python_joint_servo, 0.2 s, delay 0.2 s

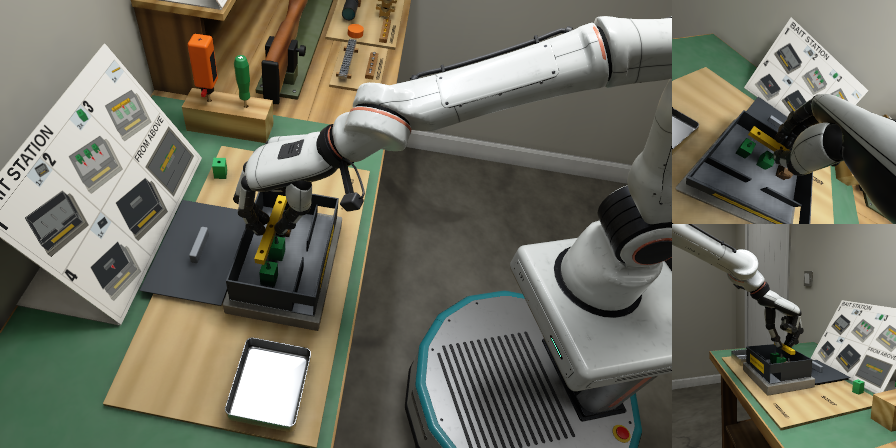R joints 10 9 105 -25 32 16, 686 -120 136, 6 -3 -100, 93 -37 7, 12, tips 22 56 176, 34 89 178, 9 88 178, -14 60 79, -31 60 72. Torso joints 418. Base. Camera 740 451 852, -17 -60 -78, -98 20 6
arm.servo_j([0.173, 0.149, 1.825, -0.441, 0.556, 0.280])
arm.gripper.move(0.012)
arm.move_thumb(0.022, 0.056, 0.176)
arm.move_index(0.034, 0.089, 0.178)
arm.move_middle(0.009, 0.088, 0.178)
arm.move_ring(-0.014, 0.060, 0.079)
arm.move_little(-0.031, 0.060, 0.072)
torso.move(0.418)
base.move(0.000, 0.000, 0.000)

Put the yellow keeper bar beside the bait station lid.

arm.servo_j([0.202, 0.361, 1.521, -0.389, 0.653, 0.153])
arm.gripper.move(0.000)
arm.move_thumb(0.022, 0.064, 0.174)
arm.move_index(0.033, 0.085, 0.177)
arm.move_middle(0.009, 0.084, 0.176)
arm.move_ring(-0.015, 0.061, 0.079)
